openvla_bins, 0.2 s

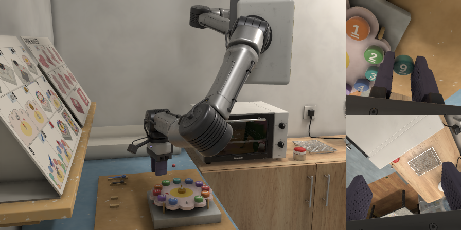R 451 -355 1863, 1 98 21, 27 -21 94, 94. L -47 186 1172, 1 98 22, -43 -19 88, 25. Base. Camera 542, -1 -98 -21

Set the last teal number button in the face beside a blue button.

128 128 128 128 128 128 255 145 127 94 127 143 132 44 128 128 128
